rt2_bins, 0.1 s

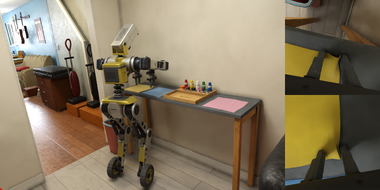R 515 -50 13, -3 1 -100, 94 -33 -3, 33. L 586 163 13, -2 1 -100, 94 -33 -3, 33. Base. Camera -1500 -1005 598, 84 45 -29, 45 -89 -9

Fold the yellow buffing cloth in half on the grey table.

0 127 129 127 128 128 128 188 127 129 128 128 128 128 188 128 128 128
